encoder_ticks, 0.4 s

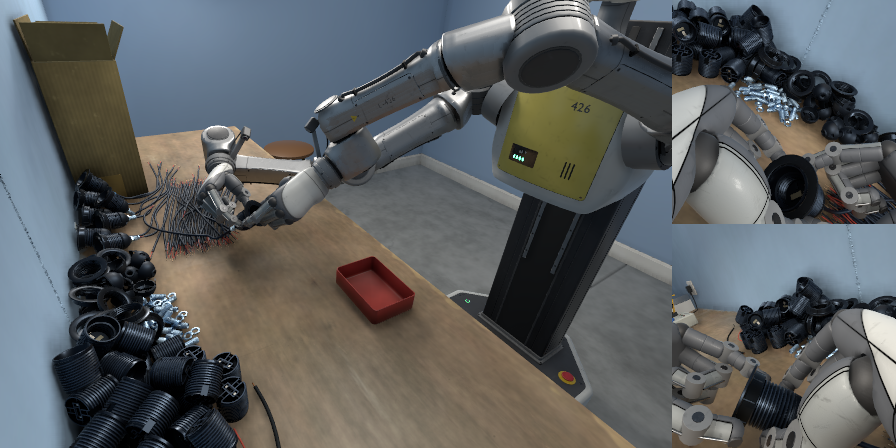R joints 55 18 44 41 -130 102 151, 747 -227 82, -32 76 -56, 86 48 16, 17, tips 15 27 133, 17 71 135, 7 48 68, -11 46 60. L joints 116 8 -115 70 -119 47 -4, 729 -207 103, 46 -65 -60, -75 -65 13, 32, tips 13 -16 134, 17 -80 136, 7 -48 68, -11 -47 60. Torso joints 548. Camera 934 392 455, -47 -72 -51, -85 53 4
2675,2249,2553,2511,572,3205,3764,17,15,27,133,17,71,135,7,48,68,-11,46,60,3369,2142,743,2847,698,2584,1998,32,13,-16,134,17,-80,136,7,-48,68,-11,-47,60,548

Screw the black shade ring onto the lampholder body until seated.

2675,2250,2553,2508,572,3204,3762,2,20,66,118,24,31,115,7,48,68,-11,45,60,3378,2138,731,2877,622,2589,2020,34,13,-14,134,16,-83,136,7,-48,68,-11,-47,60,547
